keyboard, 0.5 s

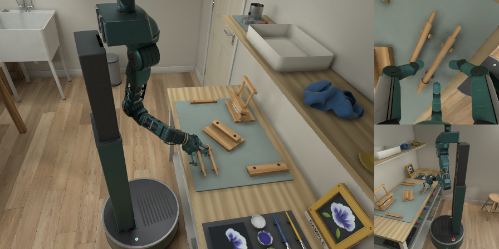R 117 973 853, 40 92 7, -90 40 -16, 60, tips 0 -39 153, 33 19 152, -34 19 153. Base. Camera 1035, 4 66 75, 100 -6 0

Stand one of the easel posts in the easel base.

> d8 f15 w1 l1 x11 thumb 0 4 0 index -1 -1 0 middle 2 -1 0
